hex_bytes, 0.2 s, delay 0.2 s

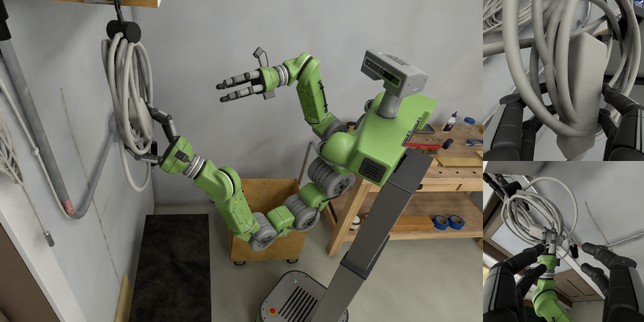R -4 410 790, -90 16 -41, -25 58 77, 56, tips 18 -36 146, 18 36 146, -18 36 146, -18 -36 146. L -213 442 620, -86 -48 15, 44 -58 69, 70, tips 19 62 145, 18 -25 146, -18 -10 145, -18 48 147. Camera 1499, 6 64 77, 100 -9 0

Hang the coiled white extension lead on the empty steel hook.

8008008008008008008E28008008008008008008008008008008008008008008008008008006F88068B27F67FA7598357FA75F8437FA890806
